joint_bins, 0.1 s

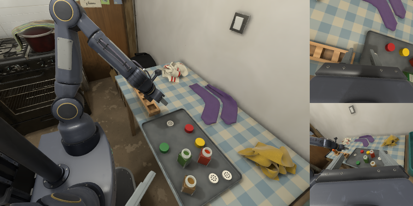R joints 32 -27 -13 125 57 75 86, 319 -265 1166, 71 64 -28, 60 -77 -24, 110. L joints 7 18 18 124 -85 32 -84, 478 203 937, 56 9 -82, 30 -95 11, 50. Torso joints 482. Base. Camera 264 -300 1453, 23 67 -70, 95 -32 1

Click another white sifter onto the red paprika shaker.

128 128 128 128 128 128 128 255 119 145 128 129 96 142 157 116 128 128 128 128
